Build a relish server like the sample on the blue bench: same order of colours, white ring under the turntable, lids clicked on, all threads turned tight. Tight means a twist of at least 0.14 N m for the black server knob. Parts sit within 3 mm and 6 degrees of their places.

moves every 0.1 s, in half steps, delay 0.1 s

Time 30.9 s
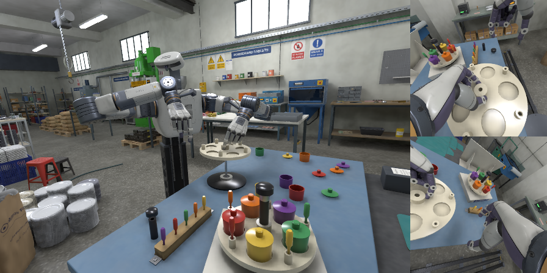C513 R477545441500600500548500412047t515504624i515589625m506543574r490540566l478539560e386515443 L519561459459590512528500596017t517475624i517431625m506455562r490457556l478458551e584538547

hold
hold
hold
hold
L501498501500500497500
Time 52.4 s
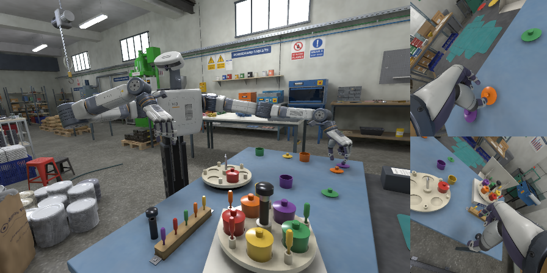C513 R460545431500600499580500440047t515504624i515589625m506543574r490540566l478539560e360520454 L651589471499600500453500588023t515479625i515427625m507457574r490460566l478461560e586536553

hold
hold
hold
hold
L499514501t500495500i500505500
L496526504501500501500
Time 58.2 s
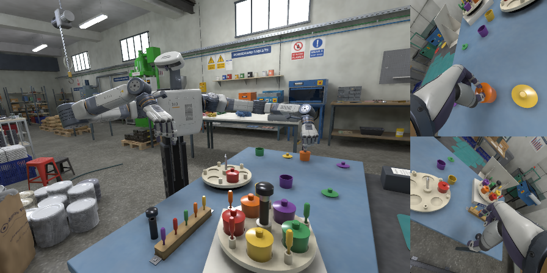C513 R460545431500600500580500440047t515504624i515589625m506543574r490540566l478539560e360520454 L631586512500600500529500596003t515467624i516442625m507455563r490457556l478458551e589535595

L434436472
L414450461
L406460452
L403464452
L403464455
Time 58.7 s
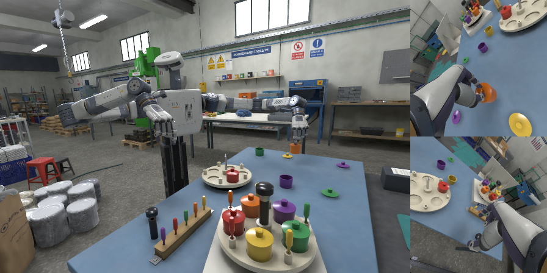C513 R460545431500600500580500440047t515504624i515589625m506543574r490540566l478539560e360520454 L612572502500600500529500596003t515467624i516442625m507455563r490457556l478458551e589531599

L403464455
L403462452e506496475
L405466453
L406464455
L405466453
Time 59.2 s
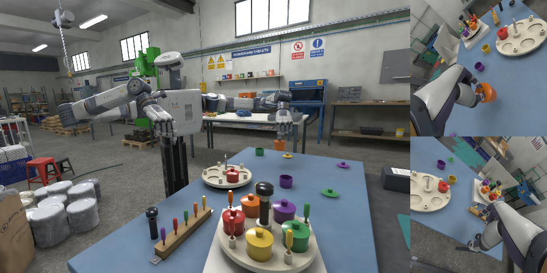C513 R460545431500600500580500440047t515504624i515589625m506543574r490540566l478539560e361520454 L586563490500600500529500596003t515467624i516442625m507455563r490457556l478458551e590531593

L405464453
L403464455
L402464453
L403468452
L400472452e494492416
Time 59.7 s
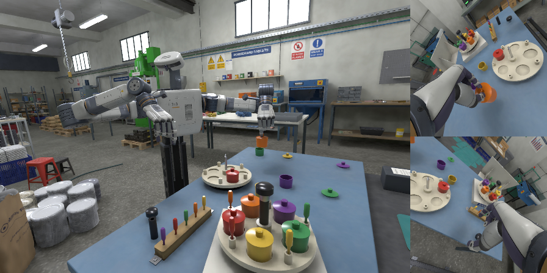C513 R460545431500600500580500440047t515504624i515589625m506543574r490540566l478539560e361520454 L561554478500600500529500596003t515467624i516442625m507455563r490457556l478458551e591532577

L402474453e489492414
L402478453e483496411
L397484452e475492402
L397492452
L399500450
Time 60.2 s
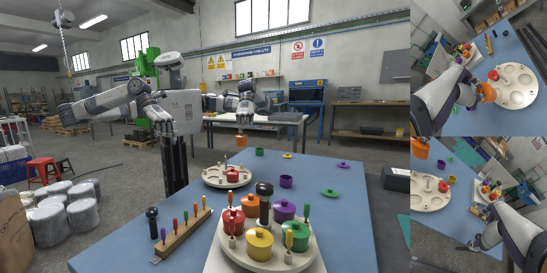C513 R460545431500600500580500440047t515504624i515589625m506543574r490540566l478539560e361520454 L534548465500600500529500596003t515467624i516442625m507455563r490457556l478458551e587531553

L400516452
L406530455
L417552461
L428572466
L447590474
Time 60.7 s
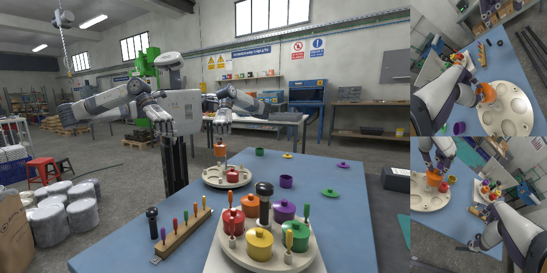C513 R459545431500600500580500440047t515504624i515589625m506543574r490540566l478539560e361520454 L510556453500600500529500596003t515467624i516442625m507455563r490457556l478458551e576533532

L463594482
L482578493
L494556497t501488497i502512496e497522506
L500532500
L500518500
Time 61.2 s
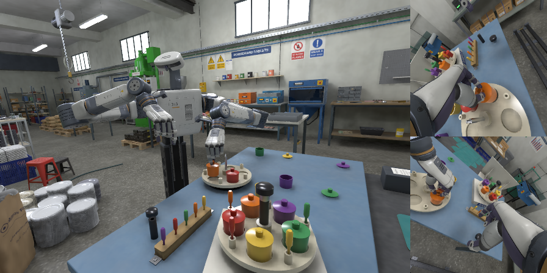C513 R460545431500600500580500440047t515504624i515589625m506543574r490540566l478539560e361520454 L503576450500600500529500596003t515467624i516442625m507455563r490457556l478458551e571544528

L500508500
hold
hold
L501500501499500499500
L501504499497500497500
L500508497496500496500
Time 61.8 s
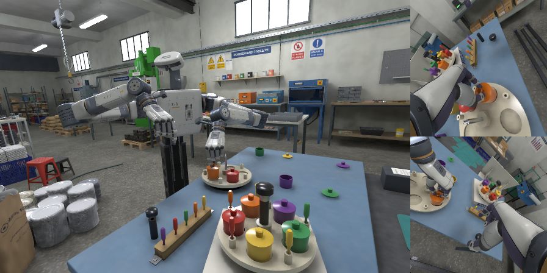C513 R459545431500600500580500440047t515504624i515589625m506543574r490540566l478539560e360520454 L503578450500600499529501596003t515467624i516442625m507455563r490457556l478458551e571545529

L499508496
L499508499
L500508500
L500510500
L500510500
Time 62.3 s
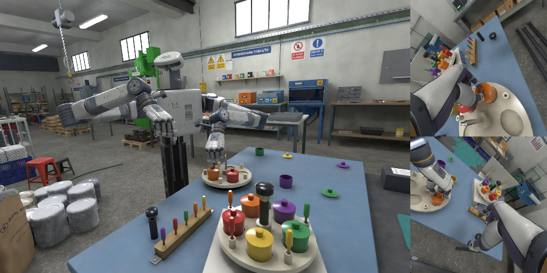C513 R459545431500600500580500440047t515504624i515589625m506543574r490540566l478539560e360520454 L503580449502600497529502596003t515467624i516442625m507455563r490457556l478458551e571546529

L500510500
hold
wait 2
Lt501494498i501507498
L501500501t500501500i500501500
Lt500502500i500498500
